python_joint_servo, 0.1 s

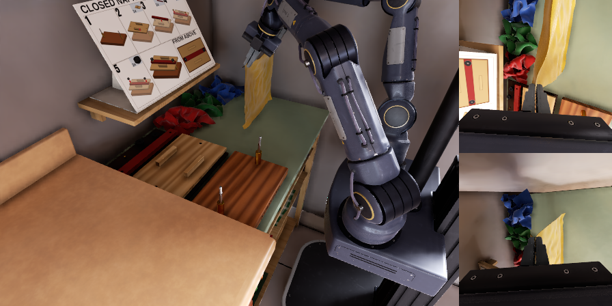R joints 0 15 -15 70 -8 65 73, 549 -396 295, 44 0 -90, -90 0 -44, 2. L joints -40 48 15 52 -43 78 -38, 548 -127 295, 45 -5 -89, -89 -1 -45, 2. Torso joints 438. Base. Camera 161 797 680, 35 -71 -61, -89 -45 1
right.servo_j([0.003, 0.260, -0.262, 1.227, -0.140, 1.131, 1.272])
right.gripper.move(0.002)
left.servo_j([-0.694, 0.839, 0.258, 0.901, -0.745, 1.365, -0.658])
left.gripper.move(0.002)
torso.move(0.438)
base.move(0.000, 0.000, 0.000)

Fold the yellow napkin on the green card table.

right.servo_j([0.017, 0.313, -0.255, 1.179, -0.112, 1.080, 1.262])
right.gripper.move(0.001)
left.servo_j([-0.682, 0.884, 0.242, 0.834, -0.770, 1.335, -0.693])
left.gripper.move(0.001)
